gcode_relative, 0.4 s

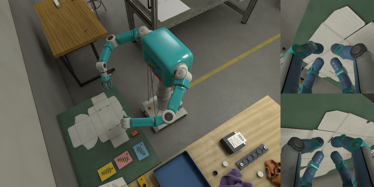R 536 -130 103, 16 50 -85, 27 81 53, 20, tips 0 -17 123, 17 0 123, 0 17 123, -17 0 123. L 538 242 104, -8 -46 -88, 12 87 -47, 20, tips 0 17 123, 17 0 123, 0 -17 123, -16 0 123. Base. Camera 593 815 1396, -18 -48 -86, -87 49 -9

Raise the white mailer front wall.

T1 G91 G1 X20.2 Y22.7 Z-58.5 A5.9 B-2.0 C0.1 S20.2
T2 G91 G1 X20.7 Y22.0 Z-57.3 A-5.8 B0.9 C0.2 S20.2
